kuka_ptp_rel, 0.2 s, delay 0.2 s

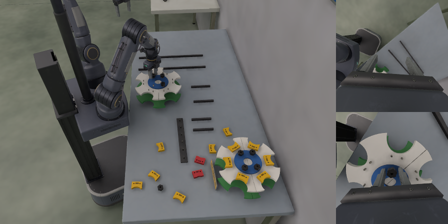R joints -36 42 -2 104 -21 47 -64, 390 17 969, 0 0 -100, 91 42 0, 36. L joints 20 0 8 85 -20 90 -80, 365 387 1222, 0 0 -100, 92 39 0, 81. Torso joints 574. Base. Camera -81 -1185 2036, 29 61 -74, 90 -44 -1

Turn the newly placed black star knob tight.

R: PTP_REL {A1 4.98, A2 0.56, A3 6.54, A4 -0.08, A5 -5.43, A6 1.93, A7 -21.65}
